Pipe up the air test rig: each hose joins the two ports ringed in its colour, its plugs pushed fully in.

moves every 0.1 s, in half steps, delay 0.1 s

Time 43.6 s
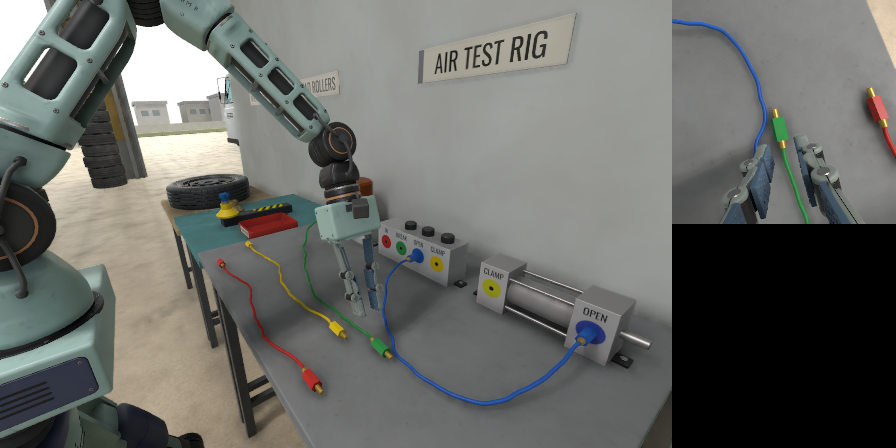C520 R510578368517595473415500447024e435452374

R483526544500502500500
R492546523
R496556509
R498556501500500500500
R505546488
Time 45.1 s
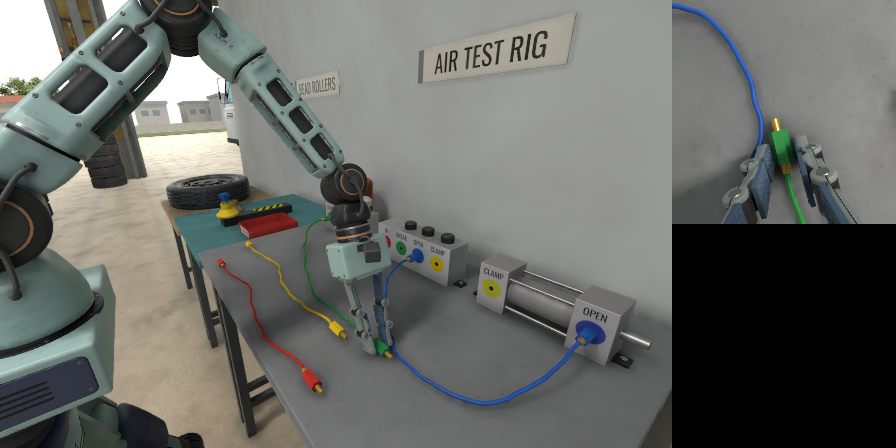C520 R514594363517595472414500448024e446461378

R500500500500500500476
hold
hold
hold
hold
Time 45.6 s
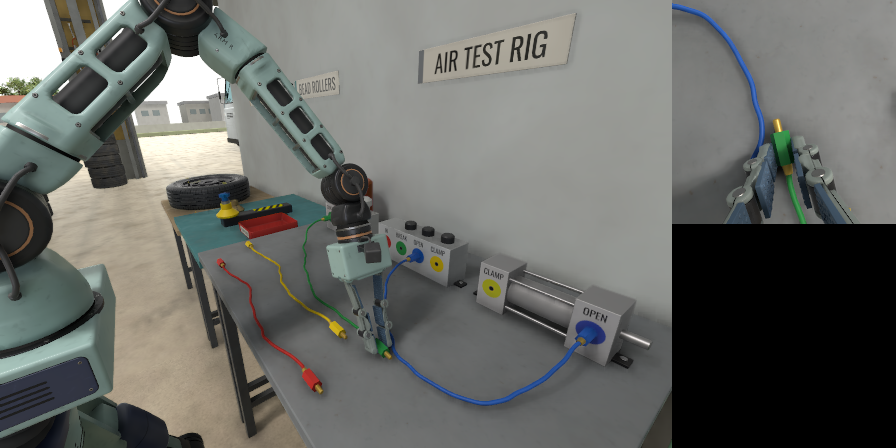C520 R514594363517595472414500448019e446461378

hold
hold
hold
R495498512
R486496526
R475484548500496500500
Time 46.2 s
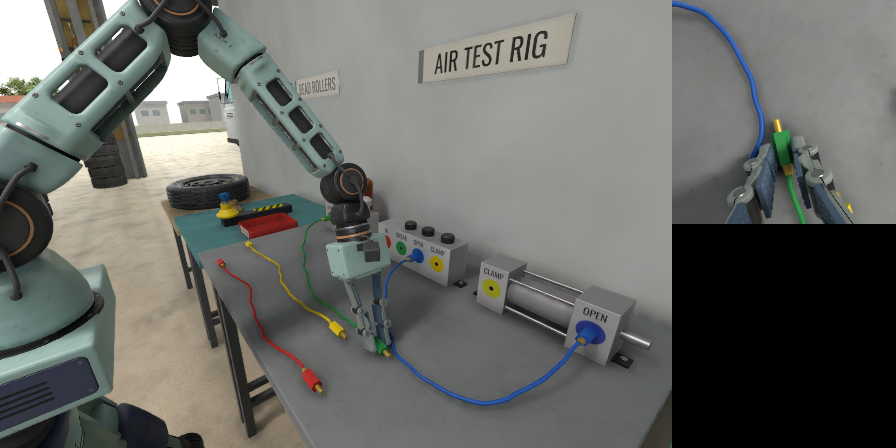C520 R513594365517595472414500448018e445461378

R469470564500492500500
R475446571500484500500
R487432570500474500500
R501444560500466500500
R510468553501462502500
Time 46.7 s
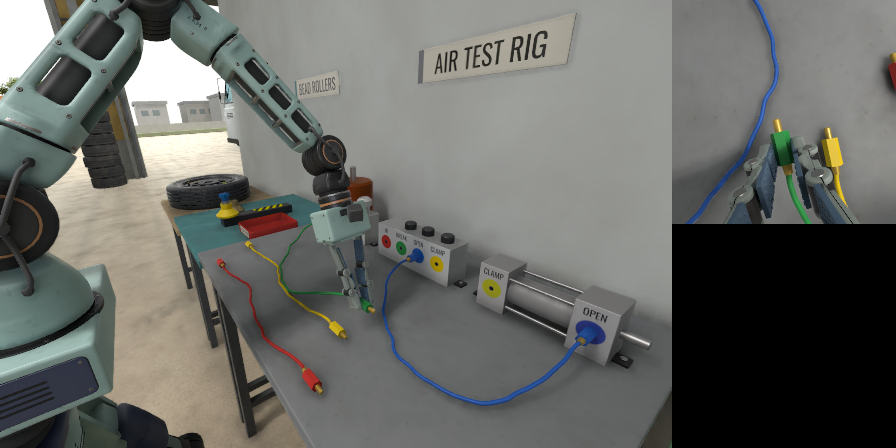C520 R508582382522594476424501435018e434455380

R515488550501462502500
R516494545500462500500
R514498544502460499500
R516498545502460499500
R516498543502462499500
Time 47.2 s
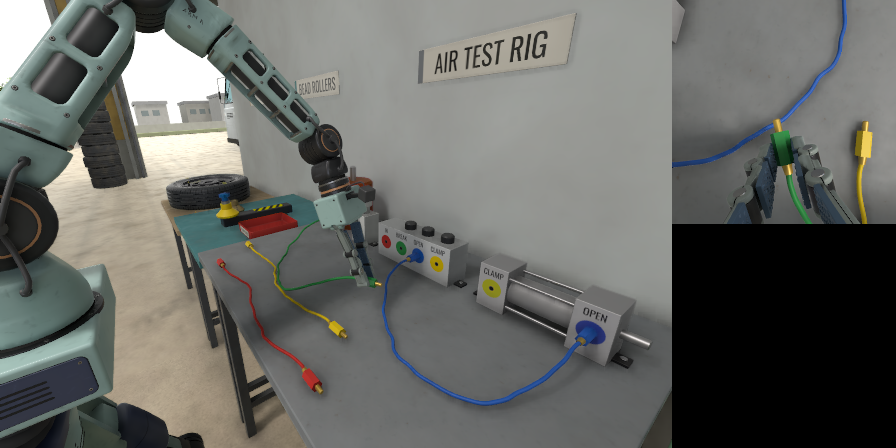C520 R511579394529595485452500412018e433453377

R514498544502462499500
R514498546502460499500
R516498543500460500500
R516498545500462500500
R516498545500462500500
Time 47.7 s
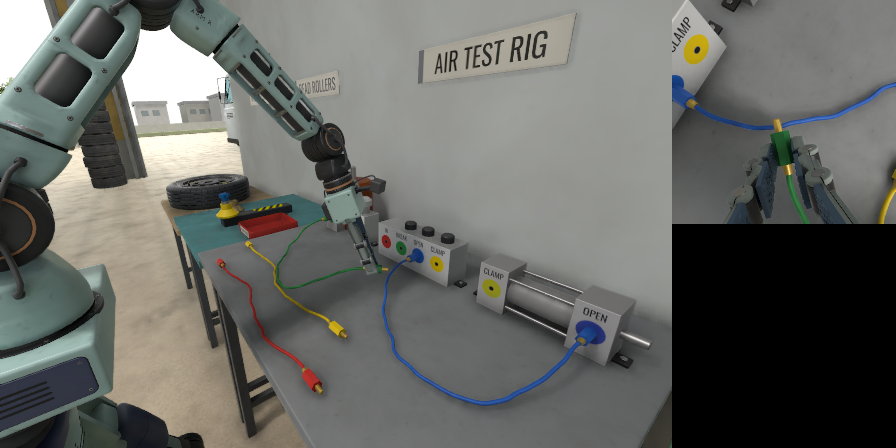C520 R515578406532595497487501401018e437453375

R514498546502460499500
R514498544502460501500
R516498543501462502500
R516500543500462500500
R514504546502460499500
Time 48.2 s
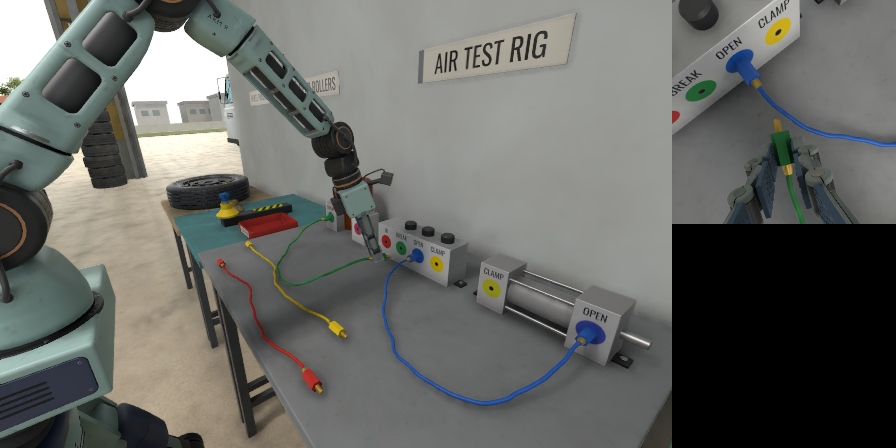C520 R519578419531595508523501403018e443455371

R512510546502460499500
R510520547502464499500
R507528544500470500500
R504524530500478500500
R501516518502486499500
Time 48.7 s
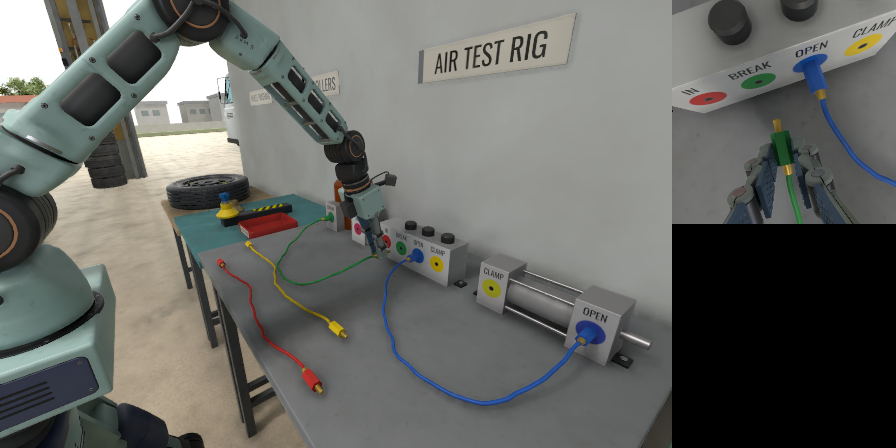C520 R522582431526595518553502415018e452462370

R502508508502494499500
hold
hold
hold
R509498504
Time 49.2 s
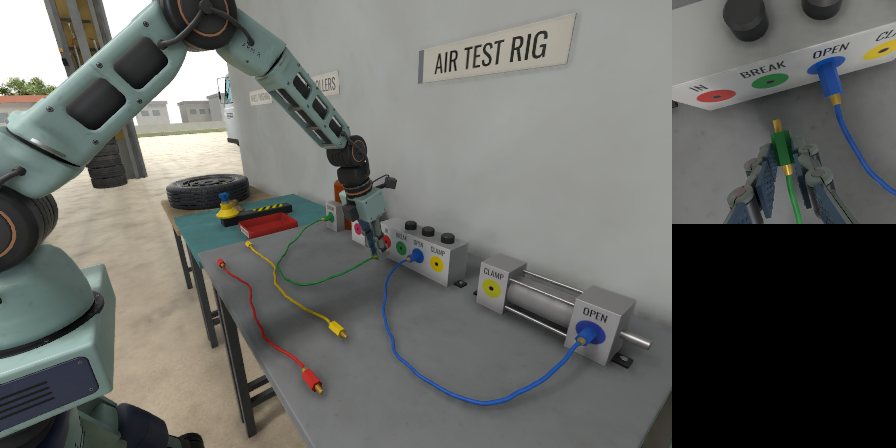C520 R522584432526595520557502418018e455464370

R519498509500498500500
R531500515499498502500
R536500518
R529500515500498500500
R520498513
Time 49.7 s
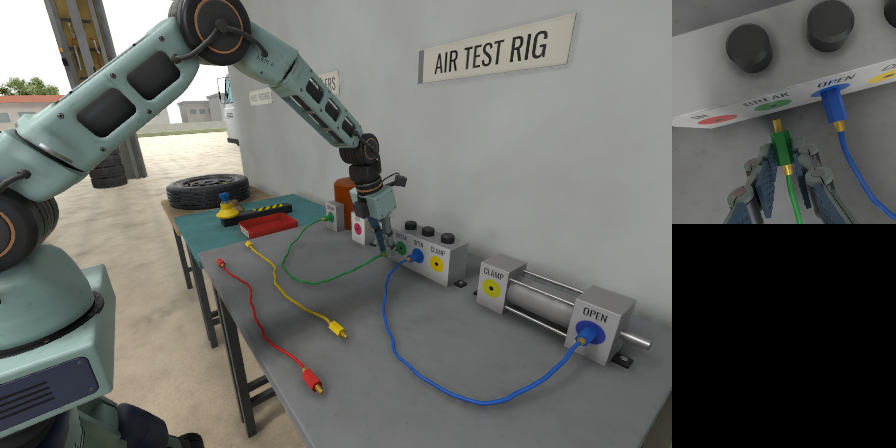C520 R529584436524595519558502418018e458469371

R518498512501500498500
R518500512
R520502511501500498500
R525500516503500497500
R527500518503500495500
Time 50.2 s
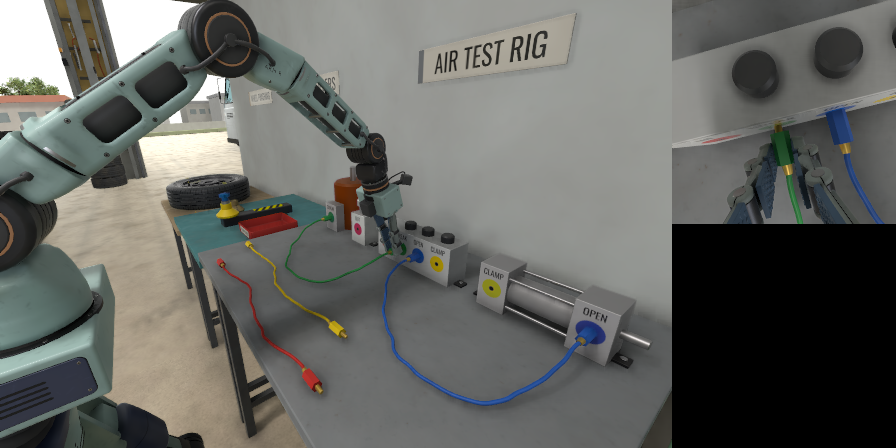C520 R533583439525595520558502419018e461472372

R530500519
R530500519504500493500
hold
hold
R510500506503500497500
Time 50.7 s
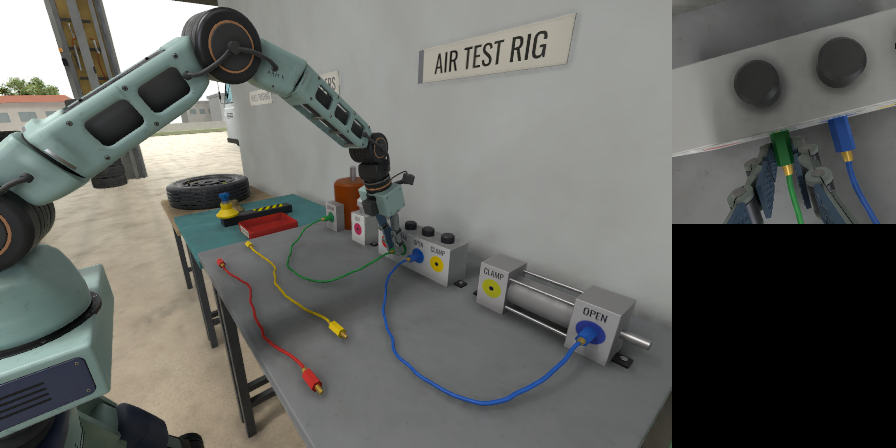C520 R534583439525595520558502418018e462475373

R499500498502500499500
R497500497500500500500
hold
hold
R497500497500500500518
hold
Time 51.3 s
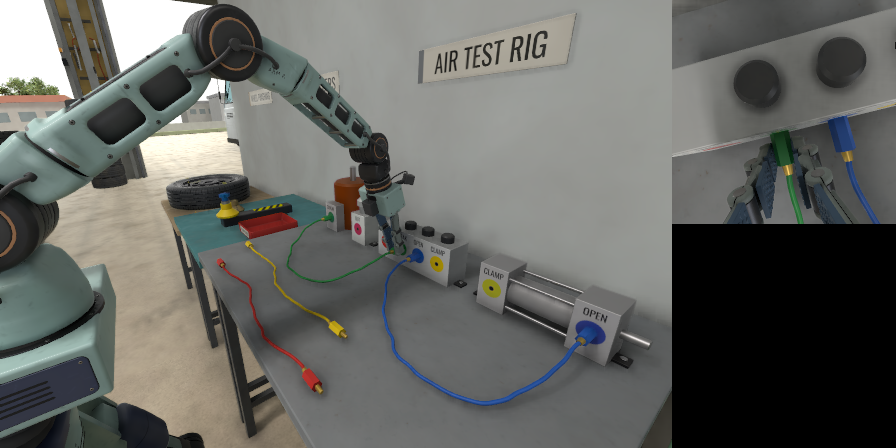C520 R534583439525595520558502418018e461473373

hold
hold
R500498500
R495490497500504500500
R490478494500508500500
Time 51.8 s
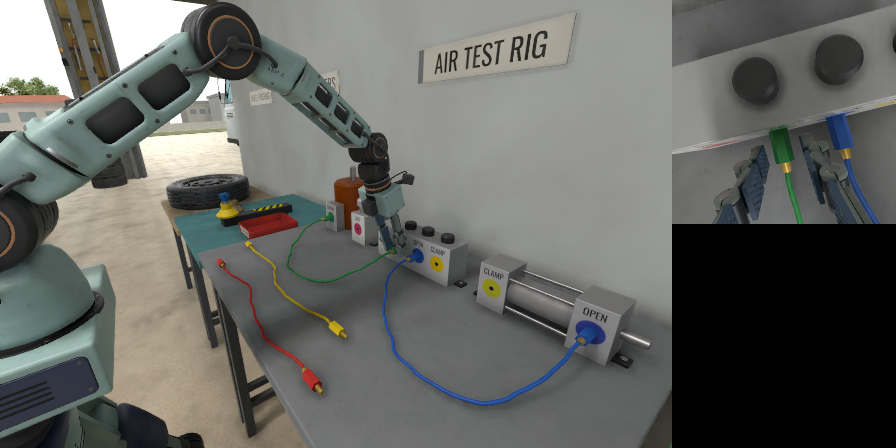C520 R534583439525595520558502418036e461473372

R481464484500516500500
R474456474500524500500
R468464463500532500500e457454495
R466480457500536500500
R465494453500536500500
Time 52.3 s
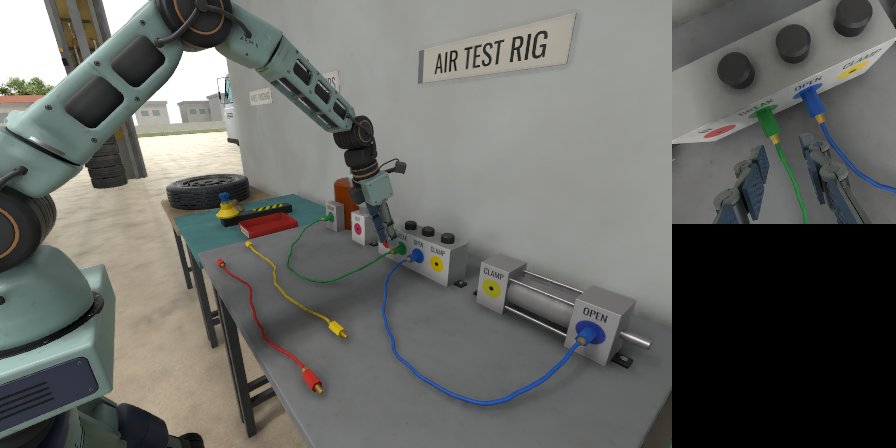C520 R527574432529595515539502408036e453463371

R464500449498536499500
R464504449498536499500
R465504451498538501500
R464504449500538500500
R464504449500536500500
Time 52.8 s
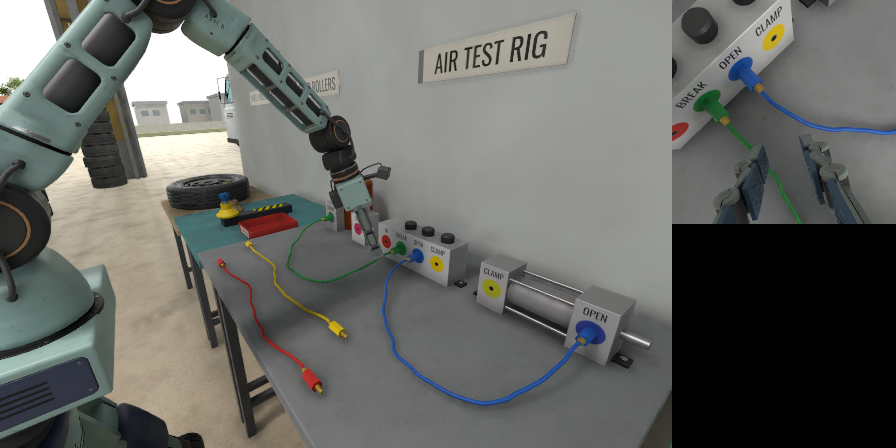C520 R518575418533594503505502400036e441455373

R464504449498536501500
R465502451498538501500
R462504450498538501500
R464504449498536501500
R464504449498536501500
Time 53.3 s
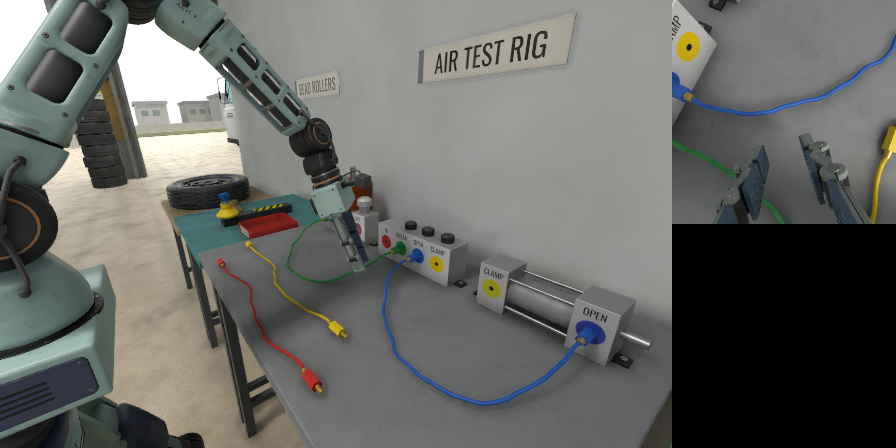C520 R508576404532594492471502404036e431451375

R464504449498538501500
R462504450498538501500
R464504449498536501500
R464504449498536501500
R465504451498536501500
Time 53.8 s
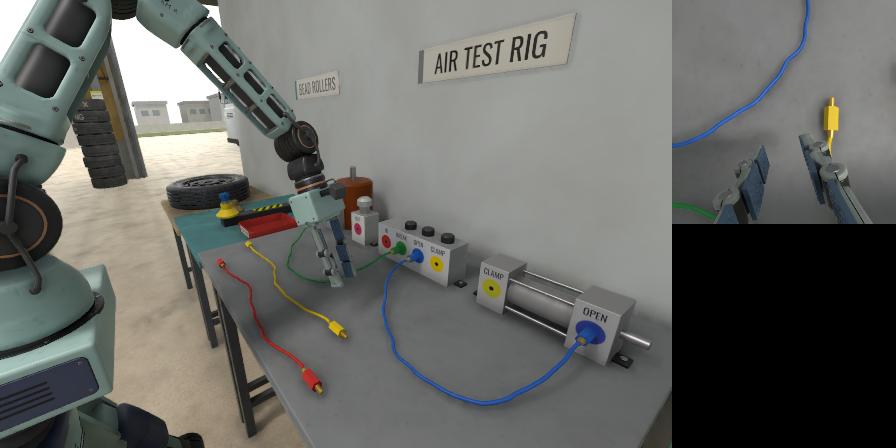C520 R498577391527594480440501420036e425449376

R468502457498534501500
R471502460498530501500
R478502473500520500500
R487502483500512500500
R496500493498506501500
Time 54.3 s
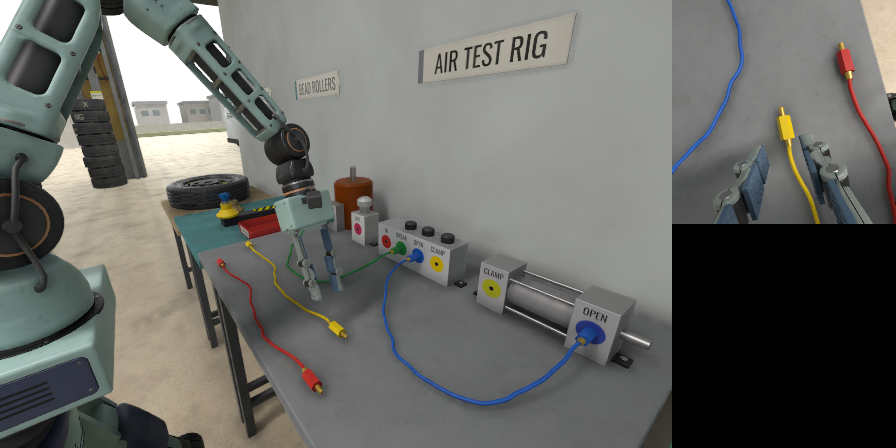C520 R491577381521594474422501438036e421447375

hold
hold
hold
R503510497
R507524494
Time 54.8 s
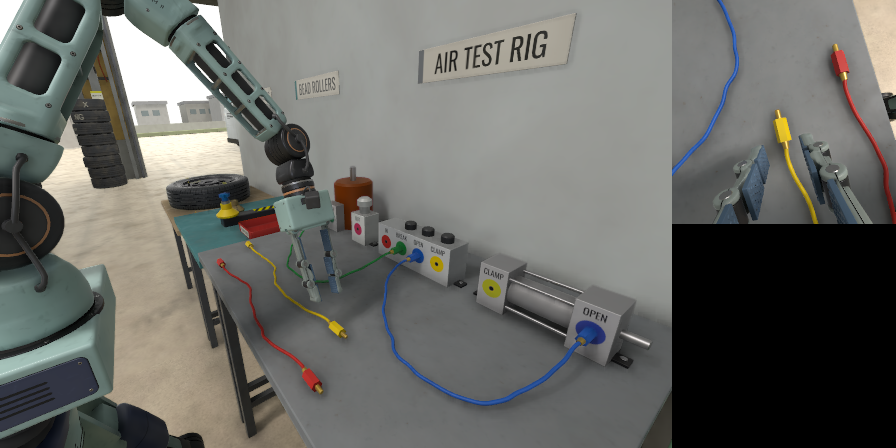C520 R490578380521594473420500439036e421447376

R510542489e527518516
R512554484500502500500
R512554484
R510546489
R506534492
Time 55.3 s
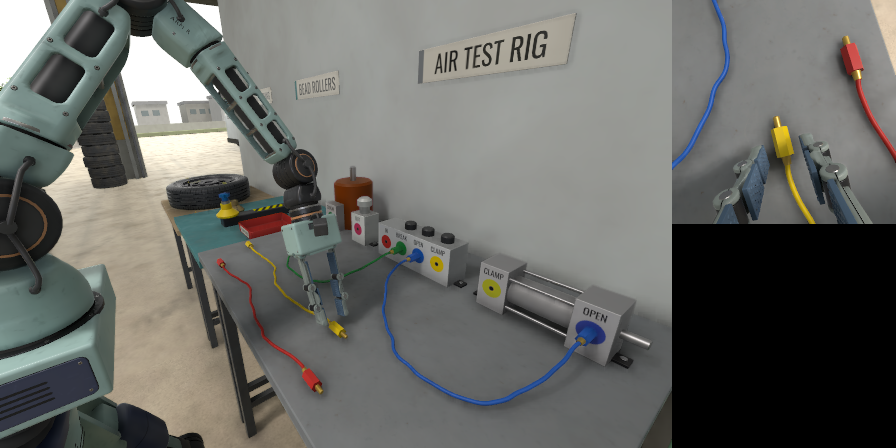C520 R493590377520594472420499440036e428453381

R503526495
R502514499
hold
R500502500500500500464
hold
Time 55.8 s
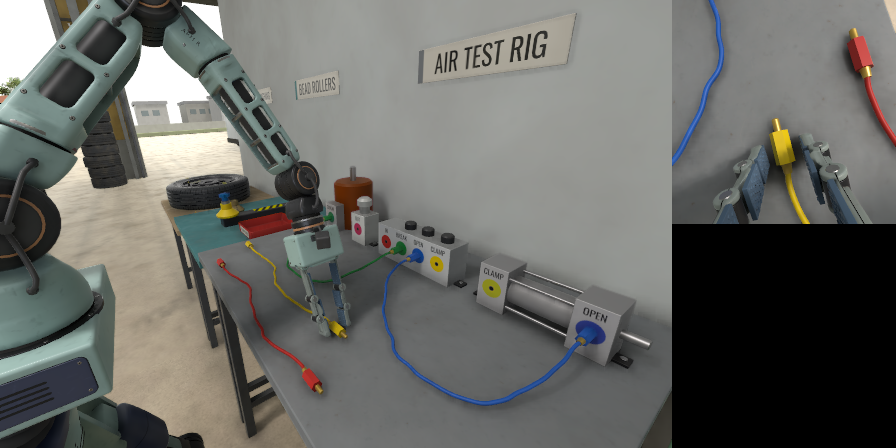C520 R494594376521594472420500440036e431456383

R500502500500500500500
hold
hold
hold
hold
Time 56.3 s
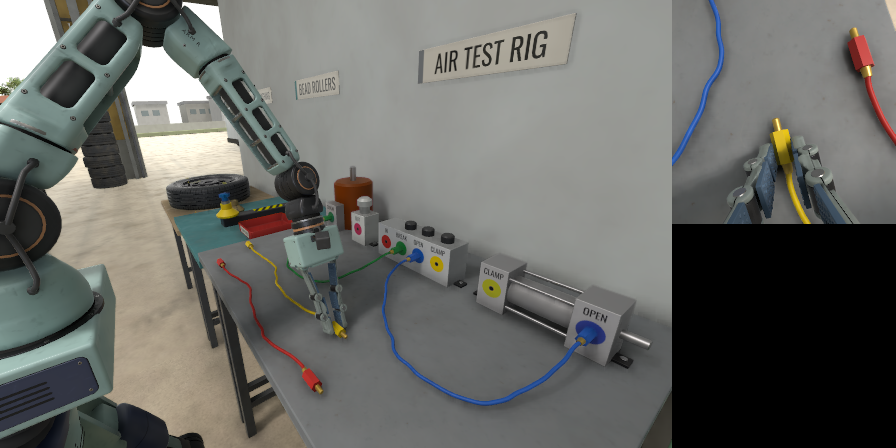C520 R494594376521594472420500440018e431456383

hold
R504490499500496500500
R510476499500492500500
R521454501500486500500
R533438502499480502500
R546440500497472503500
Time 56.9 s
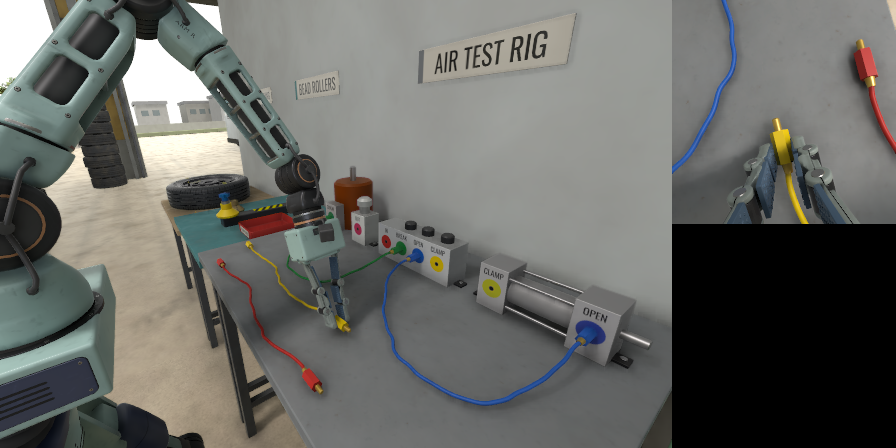C520 R496589376522594474424500435018e430453380

R552456501497466503500
R557476504498462501500
R555490504498462501500
R554496502498462501500
R556498502498462501500
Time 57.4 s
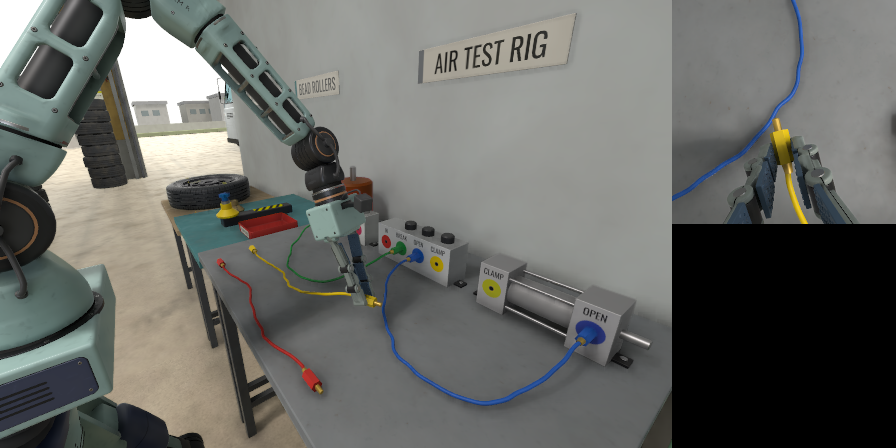C520 R510579377528594479447497415018e434450371

R554498502498464501500
R554498502498462501500
R554498502498462501500
R556498502498462501500
R556498502498464501500
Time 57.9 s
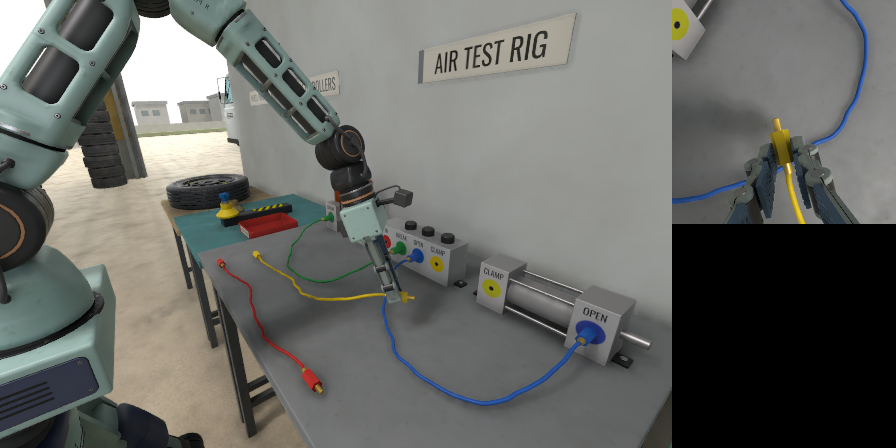C520 R525578378533594488480494402018e443452365

R554498502498464501500
R554498502498462499500
R554498502498462499500
R554498502498462501500
R555498504498462499500
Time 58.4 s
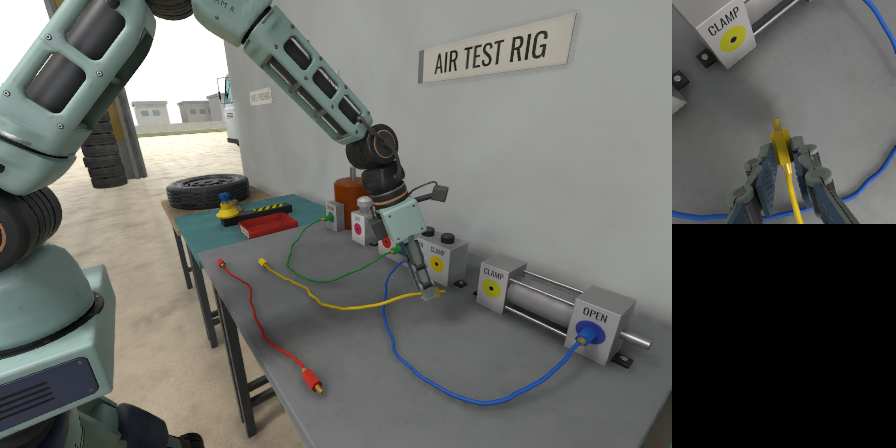C520 R540578379535594498515492401018e453456356

R554506502498462499500
R552514503498464499500
R550522501498466499500
R542526501499472498500
R529522501499480498500
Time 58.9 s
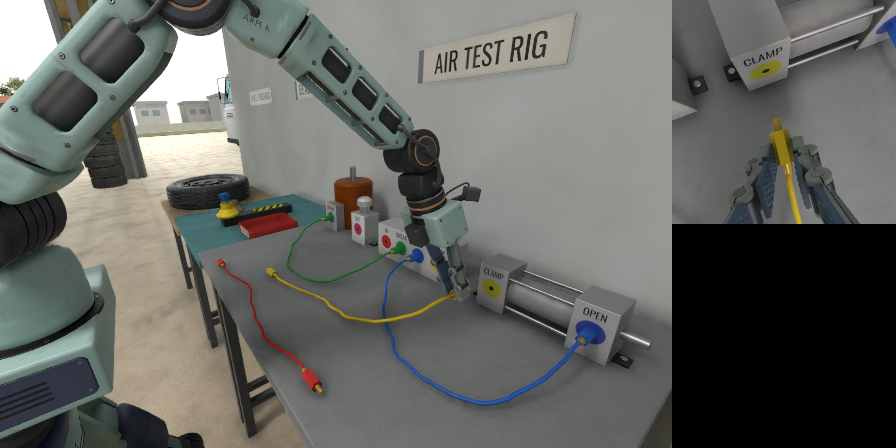C520 R555580379534594507547489413018e464465346

R517514502499488498500
R507506502
R502502499500498500500
hold
hold
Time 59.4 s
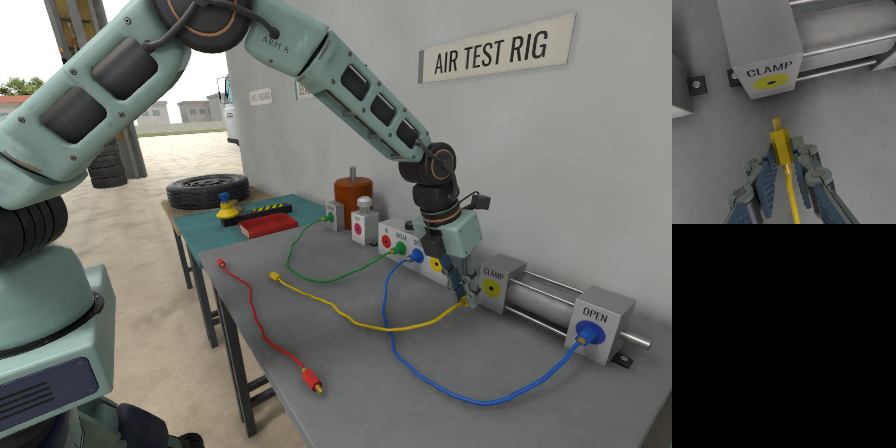C520 R559584380534593510556489418018e469469343

R508500506
R519500509
R531500515
R535500516
R529498515
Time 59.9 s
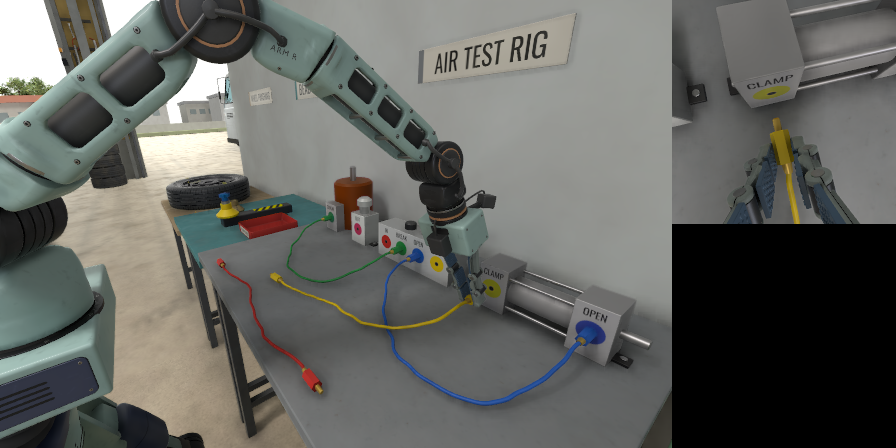C520 R563584381533594511557489418018e471473344

R522498513
R518498512
R518502512501500498500
R520500513
R525500516503500495500
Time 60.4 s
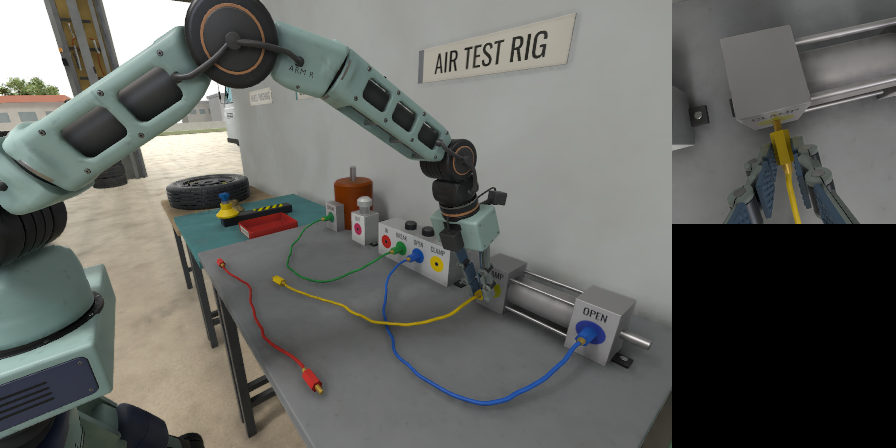C520 R569583385534594511556489418018e474478346

R527500518502500493500
R532500519
R532500519
R527500516504500493500
hold
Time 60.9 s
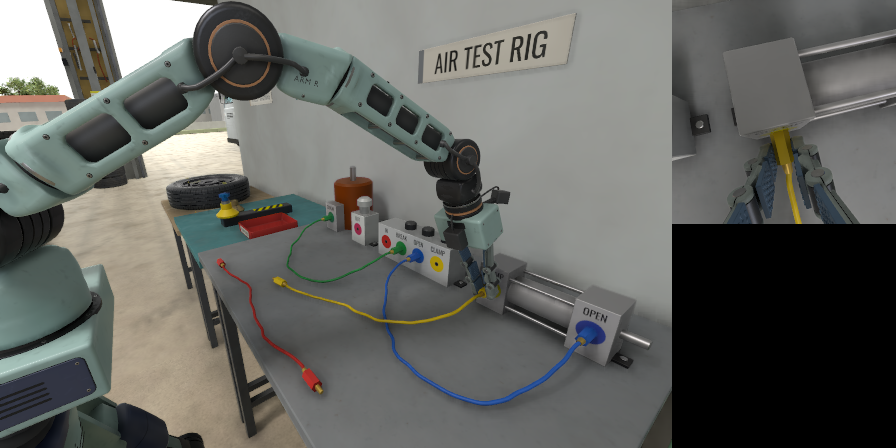C520 R571583386534594510556489418018e475481347

hold
R512500505501500496500
R499500498499500498500
R497500497
R497500497500500500500
hold
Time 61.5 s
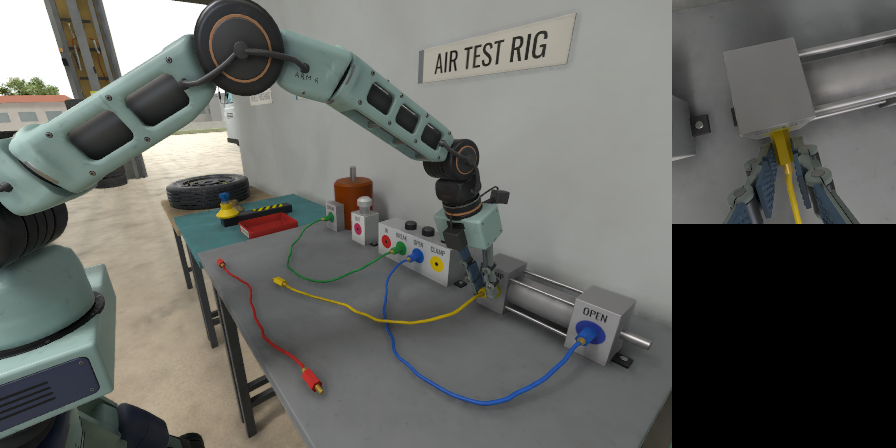C520 R571584386534593510556488418018e474479347

hold
R498500499501500502518
hold
hold
hold
R499498498
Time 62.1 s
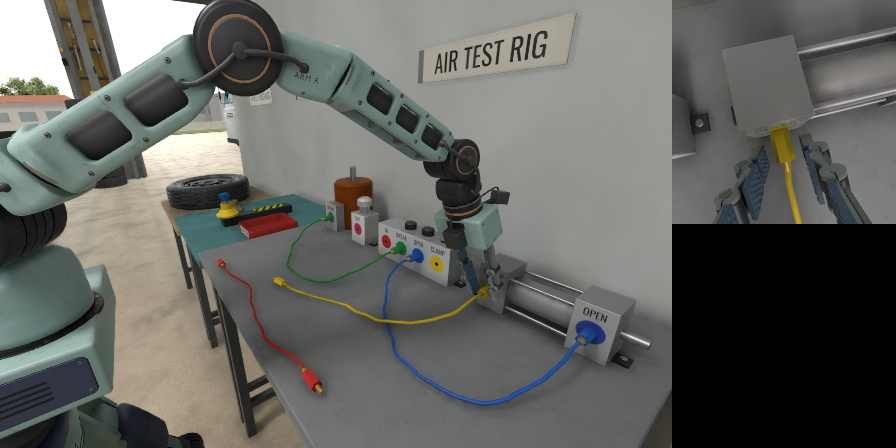C520 R570584386533594510556489418036e475480347

R495488497500496500500
R487476497499492498500
R470462497499482498500
R452458500500472500500
R437466506501466502500
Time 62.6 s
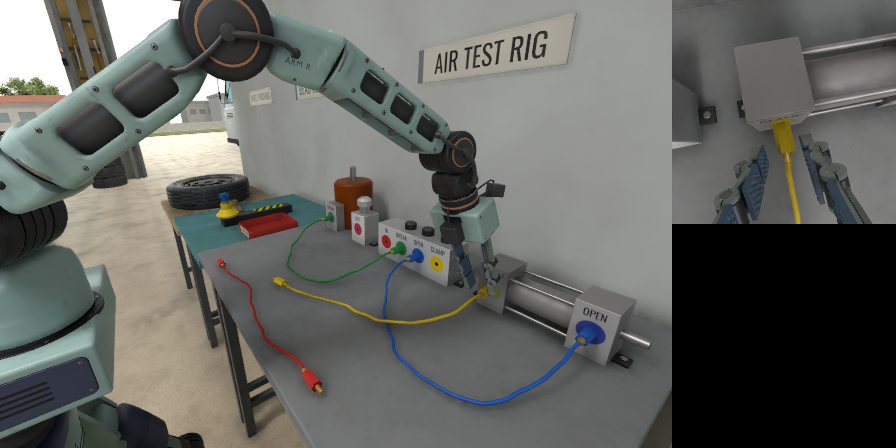C520 R567579386534593513562488422036e472474344

R426484517501464504500e475464453
R420496525503462503500e478472456
R420502527503462503500e480476464
R416504528501460504500
R416504528501460504500
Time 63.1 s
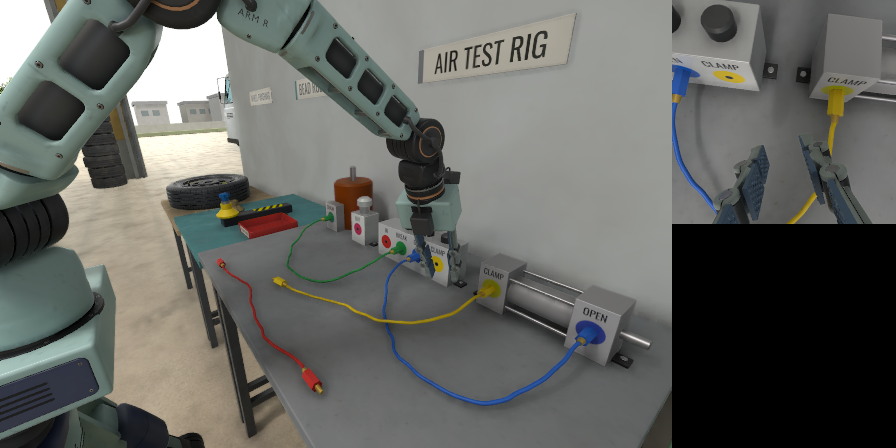C520 R547574390526593524584490447036e465464333

R418504528502462506500
R418504528502462506500
R418504528499462504500
R416504528499460504500
R416502528501460504500
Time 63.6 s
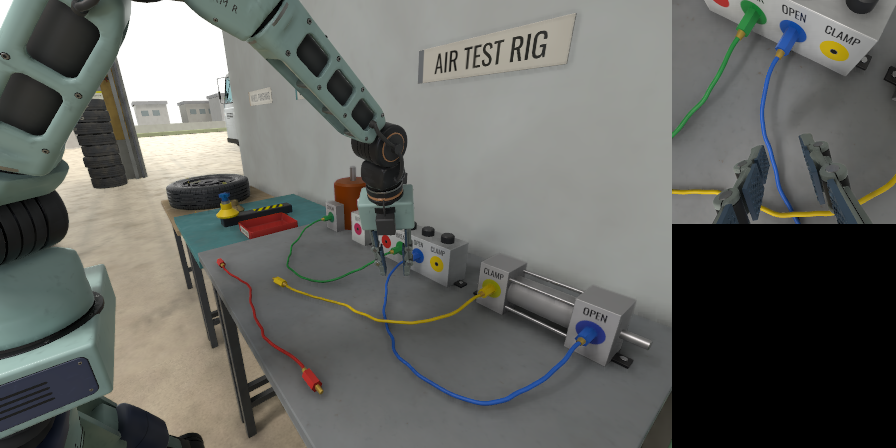C520 R525575397514594531598492481036e461460327

R420504525501462504500
R418504526499462504500
R418504528499462504500
R416504528499460504500
R418504526499462504500
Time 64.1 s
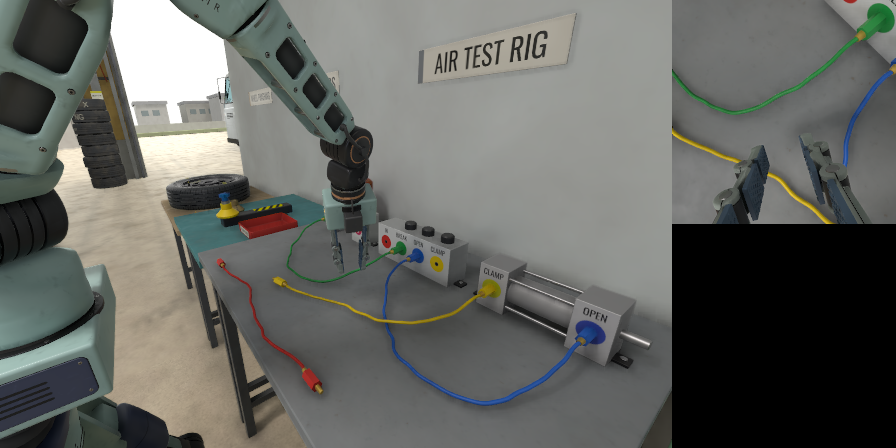C520 R502576404499594533598495517036e459459324

R416502526499460504500
R416502528499460504500
R418504528499462504500
R420504525499462502500
R427502523499466502500e509508512
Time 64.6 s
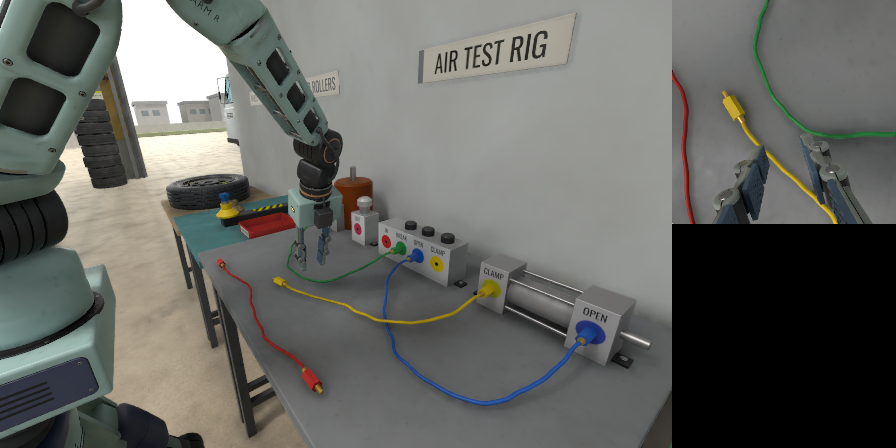C520 R479577411485594529585498552036e460459326

R433502522499470502500
R454502514499478502500
R471500508499486502500
R486500504501494502500
hold
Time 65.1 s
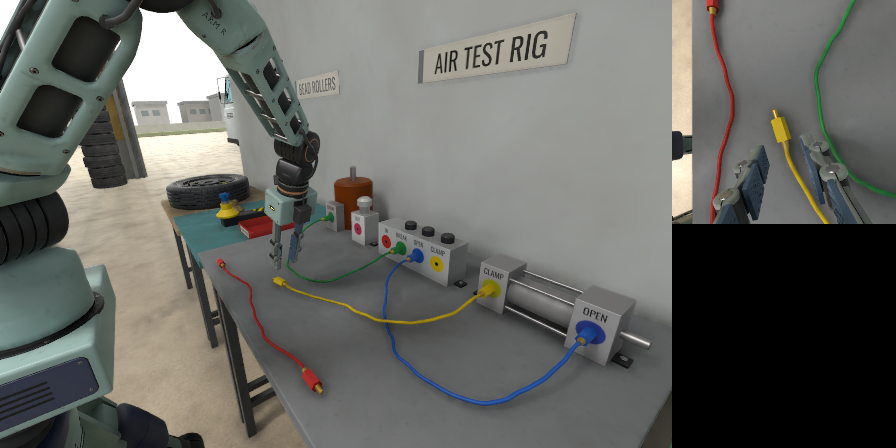C520 R465577415477595523571500571036e461460330

hold
hold
R499510502500498500500
R495522505500496500500
R492540508500494500500
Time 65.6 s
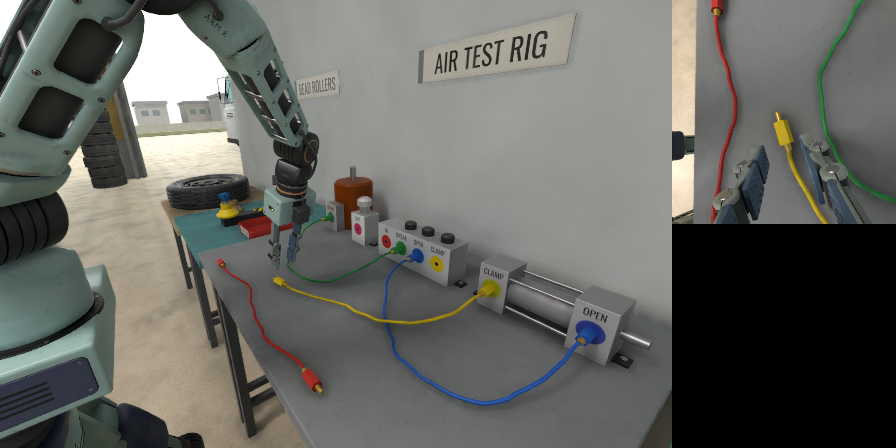C520 R464578416476594523570500572036e462461330

R488554509500494500500
R490554509500496500500
R491544506500498500500
R493534506
R495524503
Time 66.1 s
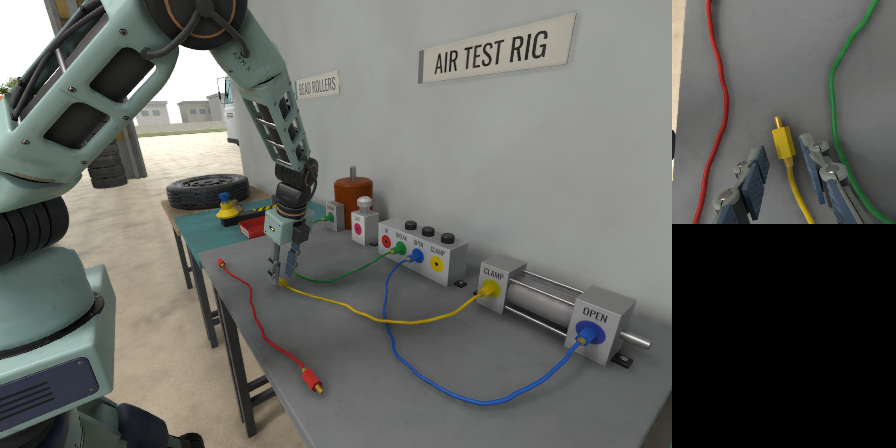C520 R461590418475594522567500575036e468467336

R498512501
hold
R500502500500500500464
hold
hold
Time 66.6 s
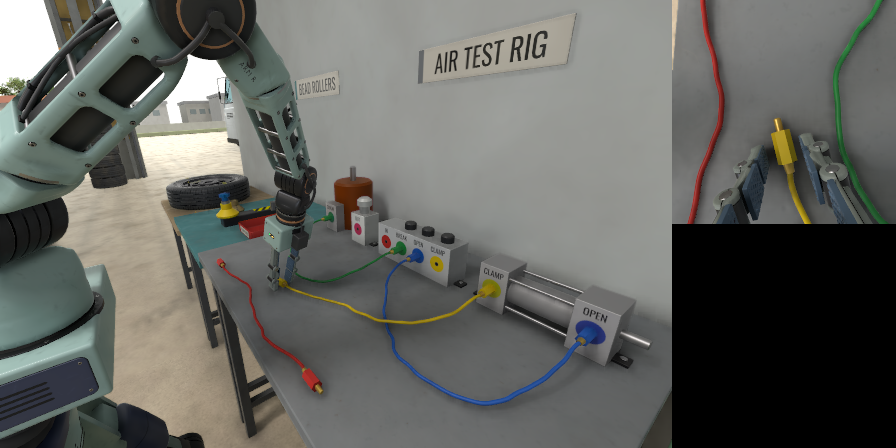C520 R461594418475594522566500575035e469469338

hold
hold
hold
hold
hold
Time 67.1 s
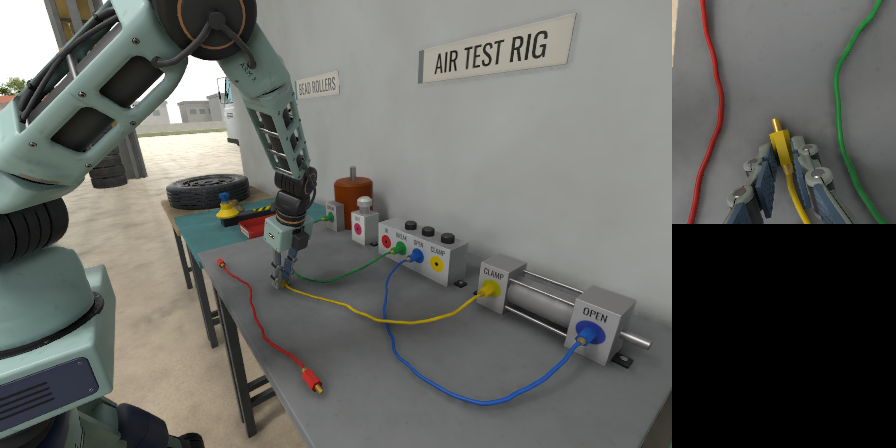C520 R461594418475594522566500575018e469469338

R504490501500502500500
R510476499500506500500
R522454496500514500500
R533438493500522500500
R546442492500530500500
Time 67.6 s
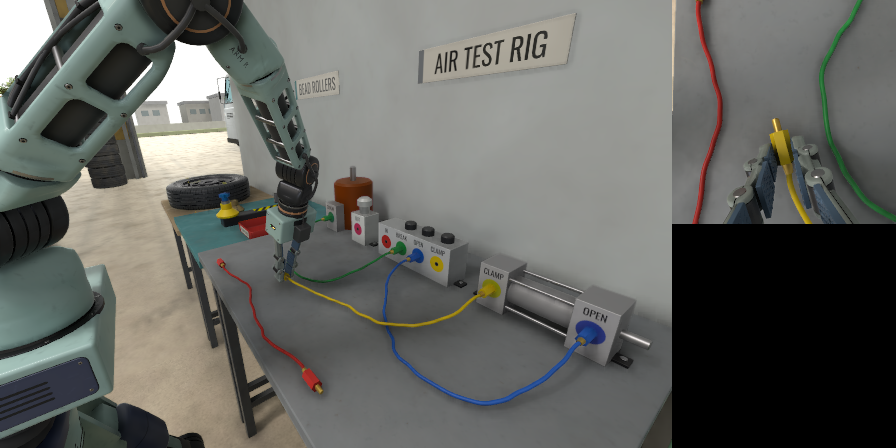C520 R464587418477594524572500569018e466466335

R552456493502534499500
R556476494502536499500
R558490493499538498500
R558498493499538498500
R556498494499538498500
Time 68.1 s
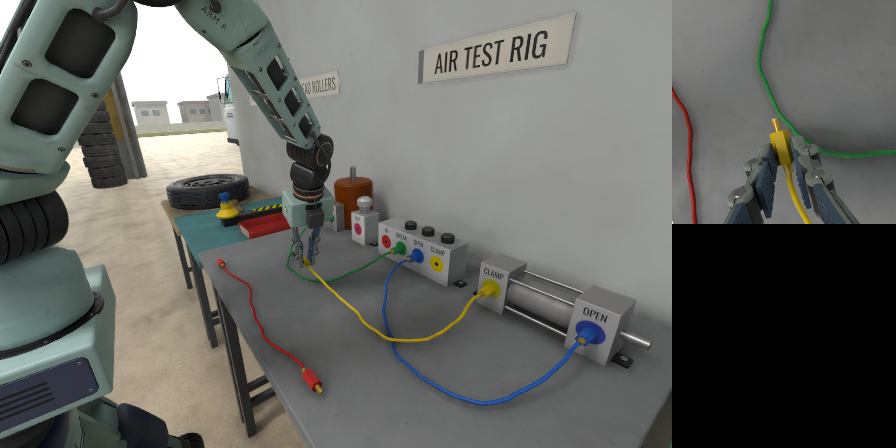C520 R479579416487594530591499542018e460459331

R558498493499538498500
R556500494499536498500
R558498491499538498500
R556498492499538498500
R558498493499538498500
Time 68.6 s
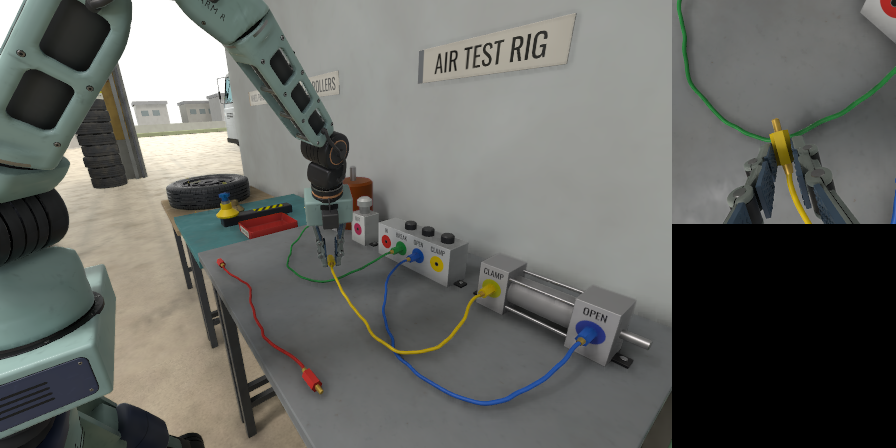C520 R494578414499594533600499508018e458457333

R558498493499536498500
R556498492499536498500
R556498492499538498500
R558498491499538498500
R558498491499536498500
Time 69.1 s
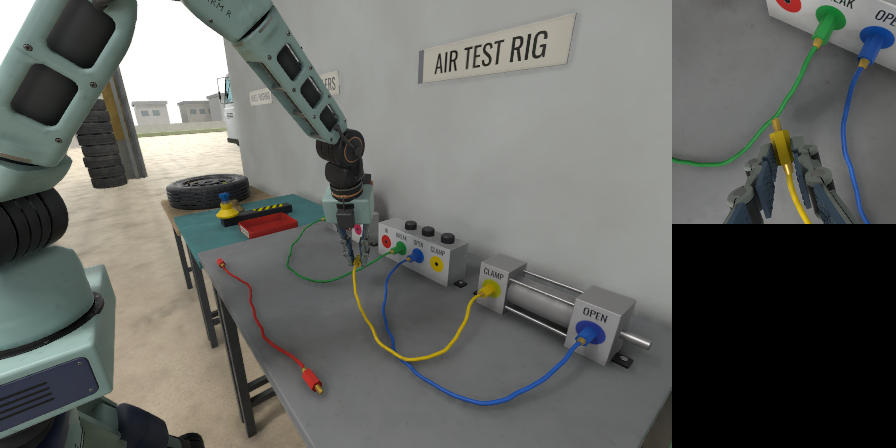C520 R510578412511595531596498473018e457456338

R558496491499538498500
R556498494499538498500
R556498494499536498500
R556500492498536499500
R555504490498538499500
